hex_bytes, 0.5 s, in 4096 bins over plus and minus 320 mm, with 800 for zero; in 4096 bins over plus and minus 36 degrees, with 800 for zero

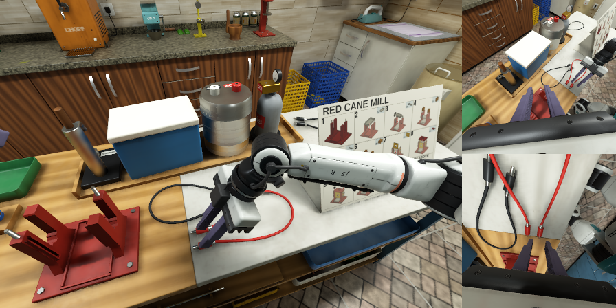R -62 458 206, -49 86 -14, 28 0 -96, 32. L -357 185 231, 36 80 48, 90 -15 -42, 32. Base. Head -5 44. Camera 525, 0 70 72, 100 0 0

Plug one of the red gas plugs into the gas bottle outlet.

8838078DA8058097D4BFB800800800800800800C0E800800800800800
